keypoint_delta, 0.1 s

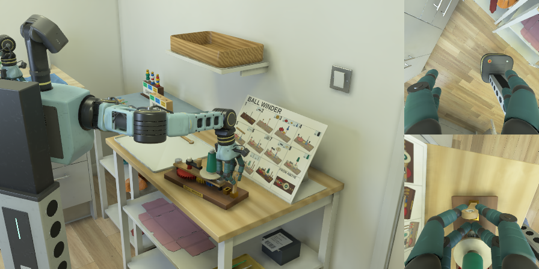R 104 728 1301, 15 99 -5, -69 7 -72, 11, tips 18 -14 131, 19 13 131, -19 6 131, -19 -8 131. L -797 574 1744, 0 100 0, 94 0 -34, 112, tips 19 66 131, 19 -66 131, -19 -66 131, -19 66 131. Base. Camera 1620, 0 40 92, 100 0 0

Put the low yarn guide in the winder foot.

R496504500499499493514498508t500503499i500496499m500498499r500502499 L500500500 B500500500
